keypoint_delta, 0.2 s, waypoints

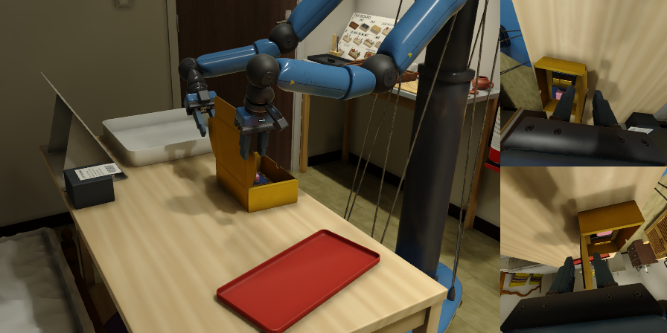R -119 512 1446, 32 67 -67, 91 -1 42, 36. L 7 474 1179, -10 97 24, -91 1 -42, 36. Base. Camera 663, 0 40 92, 100 0 0

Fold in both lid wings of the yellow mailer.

R500500500532500514467501484 L500500500532499514466500484 B500500500
